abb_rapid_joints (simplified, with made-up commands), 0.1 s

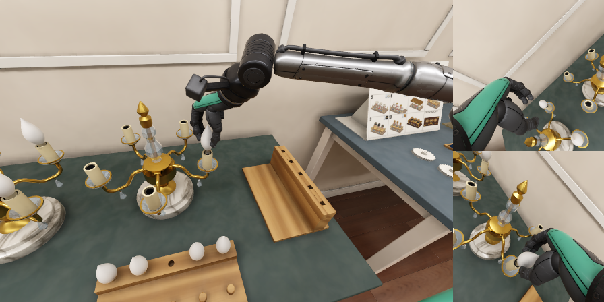R joints 116 49 -98 113 81 -60 41, 512 -75 254, -1 3 -100, 88 48 0, 27, tips 14 26 124, 24 67 125, 7 68 125, -10 42 56, -22 42 51. L joints 118 61 -68 85 88 -94 14, 536 329 462, -1 -1 -100, -98 20 1, 35, tips 15 -22 125, 23 -72 126, 7 -72 125, -10 -40 66, -22 -39 59. Torso joints 222. Base. Head -14 32. Camera 153 -22 521, 73 -21 -65, -25 -97 4
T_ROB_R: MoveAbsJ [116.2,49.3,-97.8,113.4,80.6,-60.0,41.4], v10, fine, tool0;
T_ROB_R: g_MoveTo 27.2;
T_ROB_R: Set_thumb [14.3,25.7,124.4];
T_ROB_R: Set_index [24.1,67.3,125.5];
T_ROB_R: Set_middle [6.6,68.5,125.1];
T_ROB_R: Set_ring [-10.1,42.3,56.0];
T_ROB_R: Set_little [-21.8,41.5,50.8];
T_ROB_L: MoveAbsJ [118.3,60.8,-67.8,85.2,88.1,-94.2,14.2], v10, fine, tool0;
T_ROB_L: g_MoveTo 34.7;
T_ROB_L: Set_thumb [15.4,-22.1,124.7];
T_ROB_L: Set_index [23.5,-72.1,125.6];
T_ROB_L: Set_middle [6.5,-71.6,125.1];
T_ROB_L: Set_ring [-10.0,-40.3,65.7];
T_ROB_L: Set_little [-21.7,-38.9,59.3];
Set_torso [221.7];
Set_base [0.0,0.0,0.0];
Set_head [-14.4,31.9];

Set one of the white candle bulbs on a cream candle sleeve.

T_ROB_R: MoveAbsJ [119.7,43.1,-100.5,115.0,71.2,-73.3,73.8], v300, fine, tool0;
T_ROB_R: g_MoveTo 12.3;
T_ROB_R: Set_thumb [17.4,40.6,120.4];
T_ROB_R: Set_index [22.8,58.9,123.4];
T_ROB_R: Set_middle [5.6,62.4,124.1];
T_ROB_R: Set_ring [-10.2,42.5,55.7];
T_ROB_R: Set_little [-21.4,41.5,50.8];
T_ROB_L: MoveAbsJ [118.4,60.8,-67.8,85.1,88.1,-94.3,14.2], v10, fine, tool0;
T_ROB_L: g_MoveTo 34.4;
T_ROB_L: Set_thumb [15.5,-22.7,124.5];
T_ROB_L: Set_index [23.4,-72.2,125.6];
T_ROB_L: Set_middle [6.5,-71.6,125.0];
T_ROB_L: Set_ring [-10.0,-40.2,65.6];
T_ROB_L: Set_little [-21.5,-38.9,59.3];
Set_base [-0.1,-0.1,0.0];
